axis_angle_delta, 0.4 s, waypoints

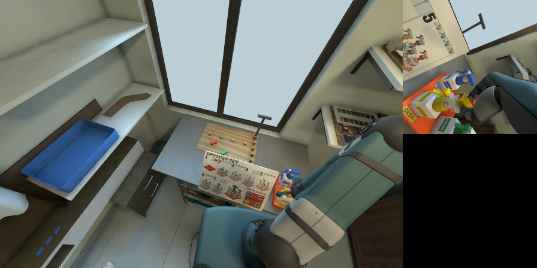R 356 -260 230, -8 -43 -90, 98 -17 0, 7, tips 15 31 124, 15 61 125, 7 45 63. Base. Camera 13 187 1028, 60 11 -79, 19 -98 0

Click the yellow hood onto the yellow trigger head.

position: 0.1 -0.1 0.0; rotation: -0.57 0.18 0.80 0.2; gripper: 0.0; thumb: 0.2 1.7 -0.6; index: 0.3 -1.6 -0.6
base: 0.0 0.0 0.0
